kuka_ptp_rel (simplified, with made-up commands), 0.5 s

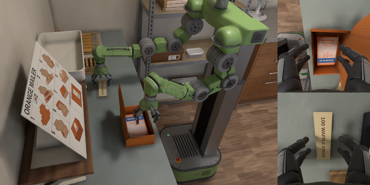R joints 0 40 33 23 39 -117 43, 669 -203 838, 0 0 -100, 100 -7 0, 79, tips 19 -47 147, 18 47 147, -18 47 147, -18 -47 147. L joints 10 -26 89 59 71 -159 -119, 471 260 932, 10 1 -100, 100 1 10, 81, tips 18 48 147, 18 -48 146, -18 -48 146, -18 48 147. Torso joints 657. Base. Camera 718 1112 1889, -18 -73 -66, -98 21 3

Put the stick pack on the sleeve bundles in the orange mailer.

R: PTP_REL {A1 -0.35, A2 1.81, A3 -6.91, A4 -0.22, A5 -4.16, A6 7.92, A7 -1.92}
R: GRIP(78.2)
L: PTP_REL {A1 -0.02, A2 -0.06, A3 0.05, A4 0.03, A5 0.00, A6 -0.01, A7 0.03}
L: GRIP(80.2)
